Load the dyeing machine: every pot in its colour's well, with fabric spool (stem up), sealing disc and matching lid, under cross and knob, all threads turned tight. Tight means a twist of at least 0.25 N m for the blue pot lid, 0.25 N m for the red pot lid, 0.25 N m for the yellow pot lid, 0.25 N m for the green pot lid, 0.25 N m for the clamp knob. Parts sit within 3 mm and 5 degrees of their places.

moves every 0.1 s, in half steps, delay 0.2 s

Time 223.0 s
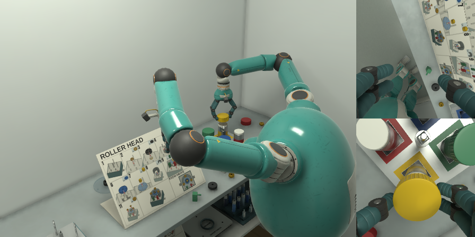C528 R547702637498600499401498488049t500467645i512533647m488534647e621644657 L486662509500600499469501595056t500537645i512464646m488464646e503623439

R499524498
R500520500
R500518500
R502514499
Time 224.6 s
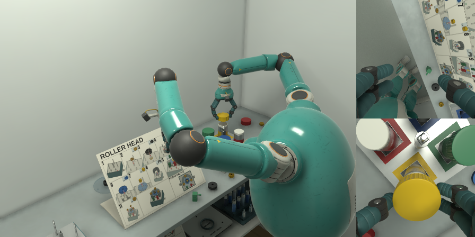C528 R547698637496600498401495488049t500467645i512533646m488534647e622643657 L486662509500600499469500595056t500537645i512464646m488464646e503623439

hold
R500512500
R500524500
R499532498502502499500
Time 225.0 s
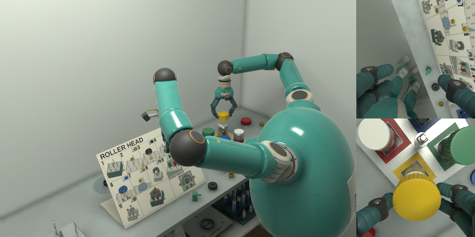C528 R547699637496600498401496488049t500467645i512533646m488534647e622643657 L486662509500600499469500595056t500537645i512464646m488464646e503623439

R499532498
R500526500502502499500e496500500
R500518500
R500516500
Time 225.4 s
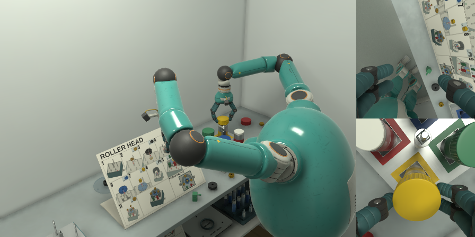C528 R547706637497600499401496490049t500467645i512533646m488534647e621645658 L486662509500600499469501595056t500537645i512464646m488464646e503623439

R500518500
R500518500
R500514500
R500508500
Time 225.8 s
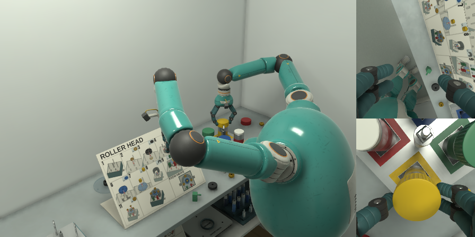C528 R547709637496600499401496490049t500467645i512533646m488534647e620646658 L486662509500600499469500595056t500537645i512464646m488464646e503623439

hold
hold
R501504502500532500500
R500504500500568500500
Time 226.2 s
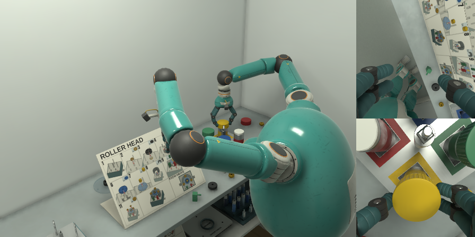C528 R547710637496600499401496490049t500467645i512533646m488533646e620646658 L486662509500600499469501595056t500537645i512464646m488464646e503623439

R500504500500594500500i500485497m500484496
R500504500500608500500
R500504500500614500500e502494499
R499504498500616500500
